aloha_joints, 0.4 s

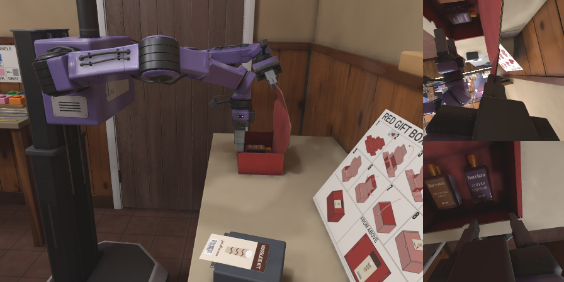R joints 102 15 67 80 -49 -87 82, 537 -31 864, 1 0 -100, 7 -100 0, 62. L joints 82 45 105 74 -29 -66 114, 649 117 1040, 24 -87 -44, 92 7 38, 2. Torso joints 695. Base. Camera 548 -1060 1245, -9 94 -34, 99 10 2
[1.436, 0.778, 1.835, 1.298, -0.502, -1.146, 1.984, 0.02, 1.784, 0.268, 1.172, 1.399, -0.859, -1.517, 1.424, 0.66, 0.695, 0.000, 0.000, 0.000]

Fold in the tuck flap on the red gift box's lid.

[1.031, 0.982, 2.073, 1.729, -0.775, -0.553, 1.138, 0.00, 1.773, 0.265, 1.170, 1.391, -0.861, -1.514, 1.412, 0.66, 0.695, 0.000, 0.000, 0.000]
